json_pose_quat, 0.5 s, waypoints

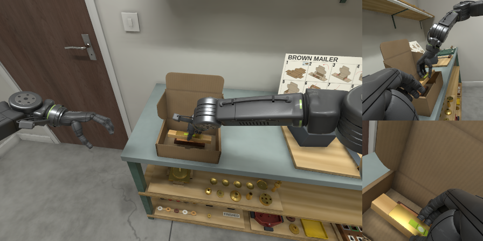R 554 36 102, -8 23 -97, 100 -1 -9, 18, tips 13 24 104, 18 55 105, 4 55 105, -11 53 102, -23 53 91. L 443 302 172, -26 -56 -79, -58 74 -33, 61, tips 12 -3 105, 18 -76 105, 3 -76 105, -10 -77 102, -23 -78 91. Base. Head 7 42. Camera 137 13 553, 73 9 -67, 13 -99 0
{"right": {"position": [0.554, 0.036, 0.102], "rotation": [0.112, -0.708, -0.696, -0.052], "gripper": 0.018, "thumb": [0.013, 0.024, 0.104], "index": [0.018, 0.055, 0.105], "middle": [0.004, 0.055, 0.105], "ring": [-0.011, 0.053, 0.102], "little": [-0.023, 0.053, 0.091]}, "left": {"position": [0.443, 0.302, 0.172], "rotation": [0.213, 0.263, -0.909, 0.244], "gripper": 0.061, "thumb": [0.012, -0.003, 0.105], "index": [0.018, -0.076, 0.105], "middle": [0.003, -0.076, 0.105], "ring": [-0.010, -0.077, 0.102], "little": [-0.023, -0.078, 0.091]}, "base": [0.000, 0.000, 0.000], "head": [0.129, 0.733]}

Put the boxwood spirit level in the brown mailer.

{"right": {"position": [0.554, 0.037, 0.078], "rotation": [0.113, -0.692, -0.711, -0.048], "gripper": 0.003, "thumb": [0.011, 0.048, 0.095], "index": [0.018, 0.040, 0.100], "middle": [0.004, 0.048, 0.103], "ring": [-0.010, 0.049, 0.101], "little": [-0.023, 0.052, 0.091]}, "left": {"position": [0.443, 0.302, 0.171], "thumb": [0.012, -0.002, 0.105], "middle": [0.004, -0.076, 0.105]}}
